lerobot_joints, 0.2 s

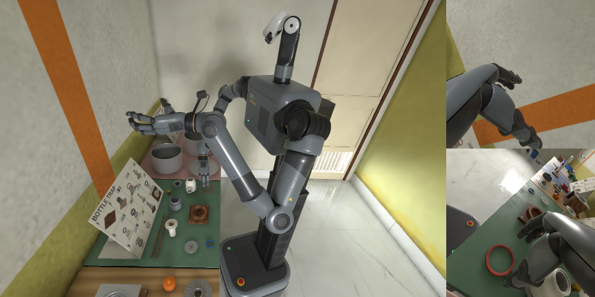R joints 2 71 -61 108 91 -20 -69, 282 -265 69, 0 0 -100, 25 97 0, 71, tips 17 2 124, 27 88 125, 6 91 125, -13 40 67. L joints 18 22 -8 136 -162 57 -60, 536 15 679, 51 -85 14, -85 -48 22, 96, tips 17 13 122, 29 -106 123, 6 -107 125, -18 -107 121. Torso joints 878. Base. Camera 501 664 930, -28 -79 -54, -95 30 4
{"right_j1.pos": 2.5, "right_j2.pos": 71.1, "right_j3.pos": -61.1, "right_j4.pos": 107.5, "right_j5.pos": 91.3, "right_j6.pos": -20.5, "right_j7.pos": -68.9, "right_grip.pos": 74, "right_thumb_x.pos": 17.1, "right_thumb_y.pos": 2.3, "right_thumb_z.pos": 123.9, "right_index_x.pos": 27.4, "right_index_y.pos": 88.5, "right_index_z.pos": 124.9, "right_middle_x.pos": 5.6, "right_middle_y.pos": 90.8, "right_middle_z.pos": 124.6, "right_ring_x.pos": -13.1, "right_ring_y.pos": 40.4, "right_ring_z.pos": 66.6, "left_j1.pos": 18.5, "left_j2.pos": 21.9, "left_j3.pos": -8.4, "left_j4.pos": 135.8, "left_j5.pos": -162.3, "left_j6.pos": 57.2, "left_j7.pos": -60.1, "left_grip.pos": 100, "left_thumb_x.pos": 16.8, "left_thumb_y.pos": 12.6, "left_thumb_z.pos": 122.0, "left_index_x.pos": 29.1, "left_index_y.pos": -106.0, "left_index_z.pos": 123.5, "left_middle_x.pos": 5.6, "left_middle_y.pos": -106.9, "left_middle_z.pos": 124.6, "left_ring_x.pos": -18.0, "left_ring_y.pos": -107.0, "left_ring_z.pos": 121.0, "t1.pos": 877.8, "forward.pos": 0.0, "left.pos": 0.0, "turn_left.pos": 0.0}

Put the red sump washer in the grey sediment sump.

{"right_j1.pos": 2.5, "right_j2.pos": 67.5, "right_j3.pos": -61.1, "right_j4.pos": 103.0, "right_j5.pos": 93.1, "right_j6.pos": -20.9, "right_j7.pos": -72.6, "right_grip.pos": 62, "right_thumb_x.pos": 17.1, "right_thumb_y.pos": 8.8, "right_thumb_z.pos": 124.0, "right_index_x.pos": 27.1, "right_index_y.pos": 85.0, "right_index_z.pos": 124.8, "right_middle_x.pos": 5.6, "right_middle_y.pos": 86.1, "right_middle_z.pos": 124.6, "right_ring_x.pos": -12.9, "right_ring_y.pos": 40.4, "right_ring_z.pos": 67.4, "left_j1.pos": 18.4, "left_j2.pos": 21.9, "left_j3.pos": -8.4, "left_j4.pos": 135.9, "left_j5.pos": -162.3, "left_j6.pos": 57.1, "left_j7.pos": -60.1, "left_grip.pos": 100, "left_thumb_x.pos": 16.8, "left_thumb_y.pos": 12.6, "left_thumb_z.pos": 122.0, "left_index_x.pos": 29.1, "left_index_y.pos": -105.9, "left_index_z.pos": 123.5, "left_middle_x.pos": 5.6, "left_middle_y.pos": -106.9, "left_middle_z.pos": 124.6, "left_ring_x.pos": -18.0, "left_ring_y.pos": -107.0, "left_ring_z.pos": 121.0, "t1.pos": 877.8, "forward.pos": 0.0, "left.pos": 0.0, "turn_left.pos": 0.0}
